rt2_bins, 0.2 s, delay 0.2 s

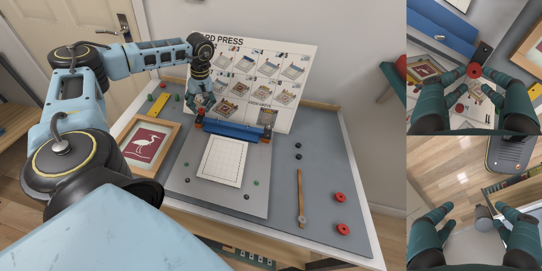R 336 -324 153, 0 0 -100, -13 99 0, 70, tips 19 -43 131, 19 43 131, -19 43 131, -19 -43 131. L 457 449 76, 0 0 -100, -86 50 0, 25, tips 18 21 130, 19 -20 131, -19 -20 130, -19 20 131. Base. Head 47 50. Camera 105 57 535, 44 47 -77, 73 -68 0

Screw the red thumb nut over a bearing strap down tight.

0 128 128 128 128 128 128 95 128 128 128 128 128 128 128 128 128 128 128 128 131 122 128 127 127 43 205 128 129 128 128 131 127 128 133 127 128 123 127 128 128 128 128 128
